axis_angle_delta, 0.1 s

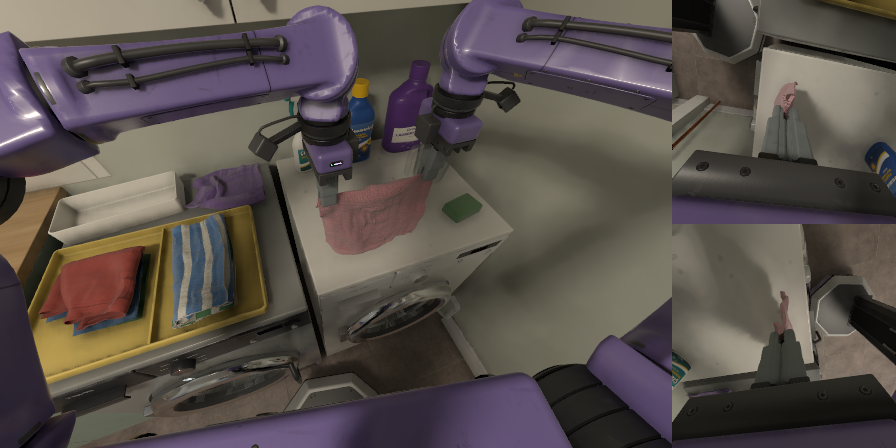R 463 -238 258, 0 0 -100, -98 -19 0, 4. L 424 -38 257, 0 0 -100, 98 19 0, 5. Base. Head -8 52. Camera 125 -11 564, 61 -9 -79, -14 -99 0

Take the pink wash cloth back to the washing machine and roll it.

right position: -0.4 -0.1 0.0; rotation: 0.00 0.18 -0.98 0.1; gripper: 0.0
left position: -0.3 -0.1 0.0; rotation: -0.04 0.11 -0.99 0.2; gripper: 0.0
base: 0.0 0.0 0.0
